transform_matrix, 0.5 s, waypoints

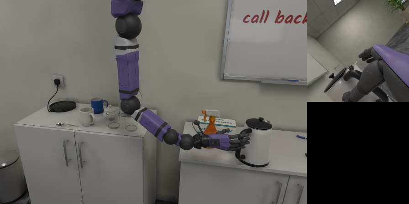R -380 -341 110, -12 -99 6, -98 13 18, 93, tips 15 -9 121, 21 105 118, 4 108 121, -13 108 118, -28 104 97. Base. Camera -927 518 607, 77 -54 -35, -57 -82 1
matrix: 0.189 -0.975 -0.117 -0.380 0.041 0.127 -0.991 -0.341 0.981 0.182 0.064 0.110; gripper: 0.093; thumb: 0.015 -0.009 0.121; index: 0.021 0.105 0.118; middle: 0.004 0.108 0.121; ring: -0.013 0.108 0.118; little: -0.028 0.104 0.097
base: 0.000 0.000 0.000

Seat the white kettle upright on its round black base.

matrix: 0.112 -0.976 -0.185 -0.386 0.183 0.203 -0.962 -0.330 0.977 0.074 0.201 0.074; thumb: 0.015 -0.013 0.120; index: 0.021 0.106 0.118; middle: 0.004 0.107 0.121; ring: -0.012 0.108 0.118
